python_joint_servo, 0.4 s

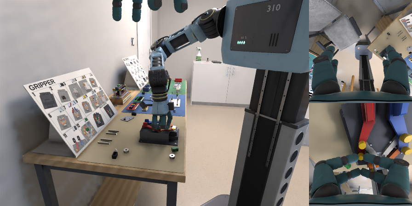R joints 43 61 -78 119 -118 71 18, 337 -197 49, -6 13 -99, -76 -65 -4, 7, tips 19 -11 108, 19 13 109, -19 7 108, -19 -7 108. L joints 113 10 -92 49 -74 106 -49, 563 87 448, 0 0 -100, 0 -100 0, 112, tips 19 66 131, 19 -66 131, -19 -66 131, -19 66 131. Torso joints 784. Base. Camera 695 350 401, -47 -82 -33, -87 50 0
right.servo_j([0.750, 1.069, -1.360, 2.079, -2.052, 1.236, 0.307])
right.gripper.move(0.007)
right.move_thumb(0.019, -0.011, 0.108)
right.move_index(0.019, 0.013, 0.109)
right.move_middle(-0.019, 0.007, 0.108)
right.move_ring(-0.019, -0.007, 0.108)
left.servo_j([1.972, 0.176, -1.604, 0.855, -1.291, 1.856, -0.857])
left.gripper.move(0.112)
left.move_thumb(0.019, 0.066, 0.131)
left.move_index(0.019, -0.066, 0.131)
left.move_middle(-0.019, -0.066, 0.131)
left.move_ring(-0.019, 0.066, 0.131)
torso.move(0.784)
base.move(0.000, 0.000, 0.000)

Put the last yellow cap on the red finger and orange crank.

right.servo_j([0.755, 1.071, -1.355, 2.086, -2.045, 1.243, 0.309])
right.gripper.move(0.000)
right.move_thumb(0.019, -0.009, 0.108)
right.move_index(0.019, 0.010, 0.107)
right.move_middle(-0.019, 0.005, 0.107)
right.move_ring(-0.019, -0.005, 0.107)
